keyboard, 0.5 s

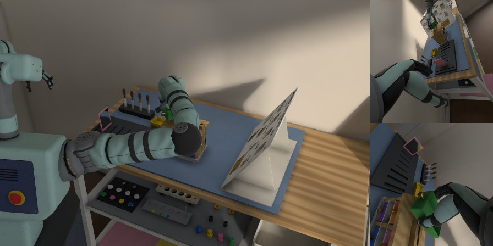R -40 811 1228, 30 94 18, -51 0 86, 53, tips 13 6 104, 17 72 105, 3 72 105. L -571 782 1340, 9 100 1, -98 9 -18, 69, tips 12 1 105, 18 -80 105, 3 -80 105. Base. Camera 1799, 1 58 82, 100 -2 0

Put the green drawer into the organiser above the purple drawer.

R> a28 f61 s103 q26 x15 thumb -2 0 0 L> x1
